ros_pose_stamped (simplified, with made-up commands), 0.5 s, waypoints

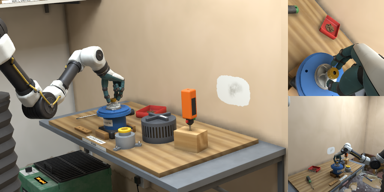R 568 -283 175, -1 -1 -100, 97 -25 0, 32, tips 15 24 124, 24 71 126, 7 71 125, -10 41 62, -22 40 57. Base. Camera -1112 -1277 640, 87 44 -23, 43 -90 -7
pose: {position: {x: 0.5682, y: -0.2833, z: 0.1752}, orientation: {x: 0.792, y: 0.611, z: -0.004, w: 0.000}}
gripper: {position: 0.0321}
thumb: {thumb_x: 0.0151, thumb_y: 0.0235, thumb_z: 0.1243}
index: {index_x: 0.0242, index_y: 0.0707, index_z: 0.1257}
middle: {middle_x: 0.0065, middle_y: 0.0706, middle_z: 0.1254}
ring: {ring_x: -0.0098, ring_y: 0.0405, ring_z: 0.0622}
little: {little_x: -0.0219, little_y: 0.0399, little_z: 0.0566}
base: {forward: 0.0000, left: 0.0000, turn_left: 0.000}

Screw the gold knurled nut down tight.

pose: {position: {x: 0.5683, y: -0.2830, z: 0.1752}, orientation: {x: 0.340, y: 0.940, z: -0.001, w: -0.002}}
gripper: {position: 0.0319}
thumb: {thumb_x: 0.0152, thumb_y: 0.0233, thumb_z: 0.1245}
index: {index_x: 0.0242, index_y: 0.0703, index_z: 0.1258}
middle: {middle_x: 0.0067, middle_y: 0.0704, middle_z: 0.1254}
ring: {ring_x: -0.0098, ring_y: 0.0402, ring_z: 0.0656}
little: {little_x: -0.0208, little_y: 0.0396, little_z: 0.0592}
base: {forward: 0.0000, left: -0.0001, turn_left: 0.000}
